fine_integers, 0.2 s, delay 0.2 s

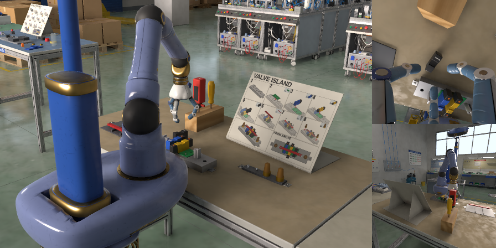R 484 264 93, 0 0 -100, -11 -99 0, 58, tips 0 -37 139, 32 19 139, -32 18 139. Base. Camera -710 -935 716, 67 65 -36, 70 -71 0
48449,26355,9293,-31365,1736,-46,5764,0,-3688,13866,3172,1865,13875,-3192,1829,13856,0,0,0

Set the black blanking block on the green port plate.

48632,26556,9155,-31221,2600,-99,5787,0,-3691,13861,3178,1875,13867,-3238,1807,13878,20,13,0
